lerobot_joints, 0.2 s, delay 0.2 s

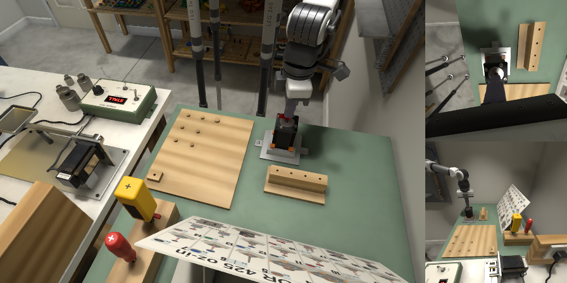R joints -91 106 94 109 76 82 -118, 620 278 149, 0 1 -100, 98 20 0, 0. Torso joints 638. Base. Camera 1103 255 612, -58 -23 -78, -29 96 -7
{"j1.pos": -91.0, "j2.pos": 106.4, "j3.pos": 93.7, "j4.pos": 109.4, "j5.pos": 76.1, "j6.pos": 81.6, "j7.pos": -118.2, "grip.pos": 0, "t1.pos": 638.1, "forward.pos": 0.0, "left.pos": 0.0, "turn_left.pos": 0.0}

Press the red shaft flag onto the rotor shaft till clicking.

{"j1.pos": -91.2, "j2.pos": 107.2, "j3.pos": 92.7, "j4.pos": 109.1, "j5.pos": 74.9, "j6.pos": 82.4, "j7.pos": -117.9, "grip.pos": 36, "t1.pos": 638.1, "forward.pos": 0.0, "left.pos": 0.1, "turn_left.pos": 0.0}
